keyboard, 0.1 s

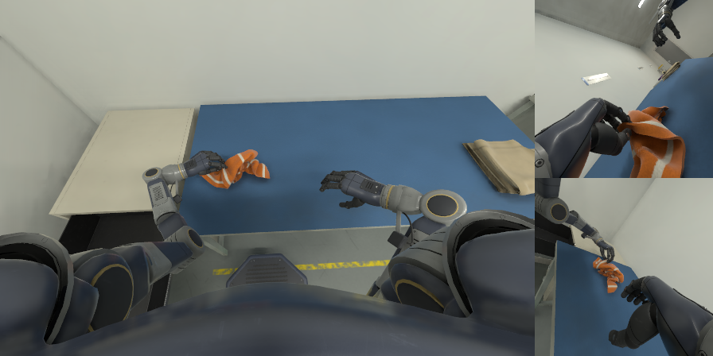R 200 500 222, -27 94 21, -75 -34 57, 62, tips 15 8 125, 21 85 125, 4 85 125, -13 86 121, -28 88 109. L -188 618 406, 63 67 40, -64 74 -21, 0, tips 20 -48 120, 28 -60 126, 4 -54 124, -13 -52 121, -28 -54 109. Base. Head -3 60. Camera 904, 0 87 50, 100 0 0

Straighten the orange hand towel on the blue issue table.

L> r12 k1 q1 j1
